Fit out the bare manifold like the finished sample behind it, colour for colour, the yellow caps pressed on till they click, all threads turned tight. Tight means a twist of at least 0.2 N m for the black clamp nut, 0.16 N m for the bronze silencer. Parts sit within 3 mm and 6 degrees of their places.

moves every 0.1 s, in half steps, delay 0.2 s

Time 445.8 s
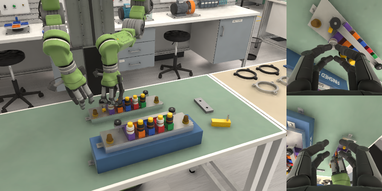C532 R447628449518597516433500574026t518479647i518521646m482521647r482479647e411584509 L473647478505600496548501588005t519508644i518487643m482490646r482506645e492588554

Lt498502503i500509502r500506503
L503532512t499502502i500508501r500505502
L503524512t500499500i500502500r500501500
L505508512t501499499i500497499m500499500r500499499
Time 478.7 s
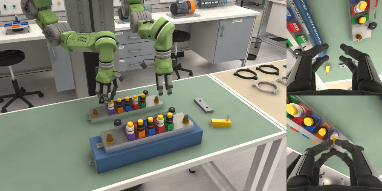C532 R464643481495600503452500412003t518490646i518509645m482510646r482490646e407586527 L526629472507600500492500600029t519522647i518477646m482478646r482523647e501578545

R493542509t501502501i500498503
R491542509t501502502i500495503
Ri500492502
Re500520500
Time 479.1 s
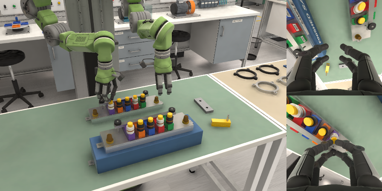C532 R464644482497600501452499412003t518490646i518509644m482510646r482490646e406587528 L525629473507600500492500600029t519522647i518477646m482478646r482523647e501578545

R493544509
hold
R493544509
R495532508
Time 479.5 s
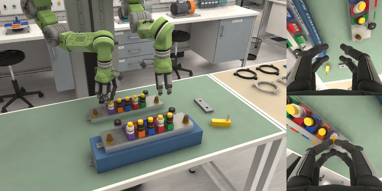C532 R464644481498600500452499412002t518490648i518508645m482510646r482490646e406588528 L526629473507600500492500600029t519522647i518477646m482478646r482523647e501578545

R498518506
R500496504t500501498i500503501e510498493
R500476504t500501496i500505501
R502466502t500499496i500509500
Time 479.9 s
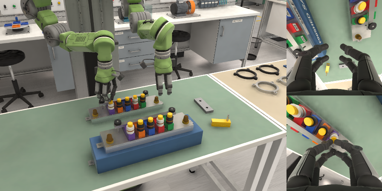C532 R464643481496600501452499412001t518490648i518507646m482510646r482490646e406587527 L526629473507600500492500600029t519522647i518477646m482478646r482523647e501578545

R500470502t500499499i500503500
R496486504500500500500t500499501i500499499
R496496502t500500502i500497500
Re506518496
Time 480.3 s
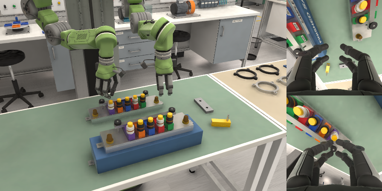C532 R465638481494600503452500412005t519491644i518512647m482510646r482490646e408585526 L526629472507600501492500600029t519522647i518477646m482478646r482523647e501578545

hold
hold
R490492505t500496500i500503500m500503500r500497500
R475484508t500491500i500509500m500509500r500491500
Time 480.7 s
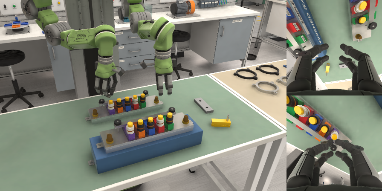C532 R464638482494600503452500412003t519491646i518510647m482510646r482490646e408586526 L526629472507600501492500600029t519522647i518477646m482478646r482523647e501578545

R455474511t500486500i500514500m500514500r500486500
R439466515t500483500i500517500m500517500r500483500
R439466515t500482500i500519500m500519500r500481500
R447472512t500482500i500519500m500519500r500481500
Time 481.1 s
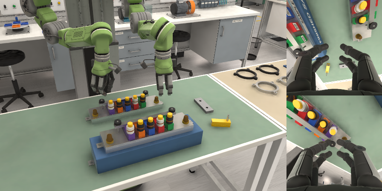C532 R461635482494600503452500412013t519485646i518514647m482514646r482486646e404584529 L526629472506600500492500600029t519522647i518477646m482478646r482523647e501578545

R463480509t500486500i500516500m500516500r500484500
R478488506
R490496505
R496498502
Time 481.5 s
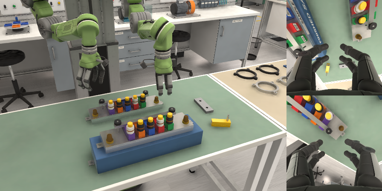C532 R448628485495600503452500412061t519461647i518538647m482538647r482462647e397581536 L526629472507600500492500600029t519522647i518477646m482478646r482523647e501578545

hold
hold
hold
hold
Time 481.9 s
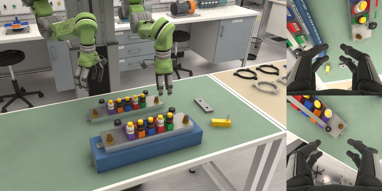C532 R447627485494600503452500412069t519458647i518543647m482543646r482457646e397581536 L526629472507600500492500600029t519522647i518477646m482478646r482523647e501578545

hold
hold
hold
hold
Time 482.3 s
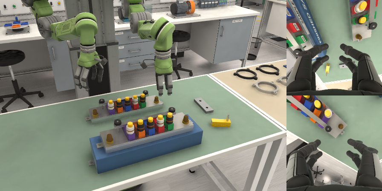C532 R447627485494600503452500412069t519458647i518543647m482543646r482457646e397581536 L526629472507600500492500600029t519522647i518477646m482478646r482523647e501578545

hold
hold
hold
hold
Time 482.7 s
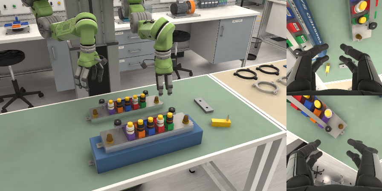C532 R447627485494600503452500412069t519458647i518543647m482543646r482457646e397581536 L526629472507600500492500600029t519522647i518477646m482478646r482523647e501578545

done
